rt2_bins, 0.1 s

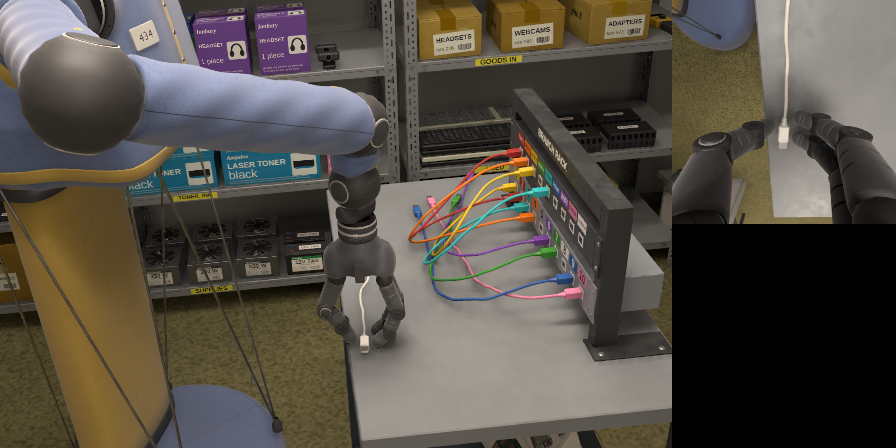R 611 -341 22, 1 -3 -100, 97 24 0, 23, tips 0 -23 177, 15 21 178, -15 22 178. Base. Camera 882 -1336 802, -26 83 -49, 96 25 -7

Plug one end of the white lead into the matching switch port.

0 128 128 128 128 128 128 217 128 128 128 128 129 129 128 128 128 128 128 128
